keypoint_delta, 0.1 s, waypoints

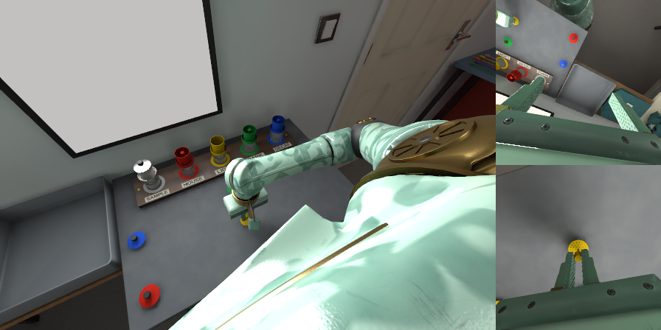R -5 587 263, 0 100 0, -89 0 -45, 12. L -342 160 89, 0 100 0, -75 0 -66, 110. Base. Head -41 52. Camera 630, 0 79 61, 100 0 0

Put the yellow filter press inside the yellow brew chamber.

R496489503495501499503500503 L500500499500500502500500502 B500500500 E501500
